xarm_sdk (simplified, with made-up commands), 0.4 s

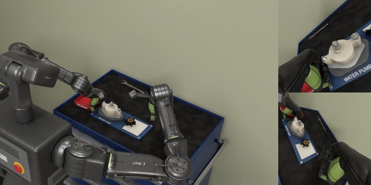R 486 -233 1096, -1 0 -100, 85 52 -1, 9, tips 17 30 106, 18 64 108, 6 43 74, -10 40 66, -21 39 60. L 514 76 966, -1 0 -100, -100 1 1, 10, tips 18 -29 106, 18 -63 108, 7 -44 64, -10 -43 57, -22 -41 51. Base. Camera -595 -804 2111, 69 41 -59, 55 -84 6
right.set_servo_cartesian([486.1, -232.8, 1096.4, -179.2, -0.2, 121.3])
right.set_gripper_position(79)
right.move_thumb(17.2, 29.8, 106.0)
right.move_index(17.8, 64.1, 107.8)
right.move_middle(6.1, 43.5, 74.1)
right.move_ring(-9.9, 40.0, 66.1)
right.move_little(-20.9, 38.8, 59.7)
left.set_servo_cartesian([513.5, 76.2, 966.3, 179.6, -0.2, -90.6])
left.set_gripper_position(90)
left.move_thumb(17.8, -28.6, 106.1)
left.move_index(18.0, -63.1, 107.8)
left.move_middle(6.6, -44.4, 63.9)
left.move_ring(-9.9, -42.7, 56.7)
left.move_little(-22.0, -41.3, 51.4)
base.move(0.0, 0.0, 0.0)

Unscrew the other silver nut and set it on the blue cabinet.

right.set_servo_cartesian([490.8, -198.1, 1087.7, -178.9, -0.2, 109.4])
right.set_gripper_position(81)
right.move_thumb(17.3, 29.7, 106.0)
right.move_index(17.5, 63.6, 107.8)
right.move_middle(6.5, 43.5, 74.2)
right.move_ring(-10.0, 40.1, 66.5)
right.move_little(-20.6, 38.8, 59.7)
left.set_servo_cartesian([512.0, 84.0, 1025.5, 179.6, -0.2, -92.3])
left.set_gripper_position(97)
left.move_thumb(17.3, -28.8, 106.1)
left.move_index(17.7, -65.4, 107.7)
left.move_middle(6.6, -43.9, 73.4)
left.move_ring(-9.9, -40.8, 63.7)
left.move_little(-21.2, -39.8, 58.0)
base.move(0.0, -0.1, 0.0)
